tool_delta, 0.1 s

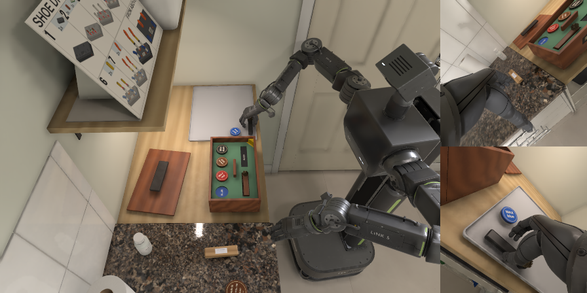R 109 1064 990, 0 100 0, -100 0 -1, 33, tips 13 17 105, 20 62 105, 5 62 105, -8 34 56, -18 33 50. L 188 898 370, 0 100 0, 99 0 -11, 81, tips 13 10 103, 18 -89 104, 3 -90 105, -11 -90 102, -24 -88 86. Base. Camera 1088, -2 78 63, 100 3 0

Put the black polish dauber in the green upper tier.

R500508498500500500499t500500500i499500500m500499500r500500500l500500500 L500500500 B500500500
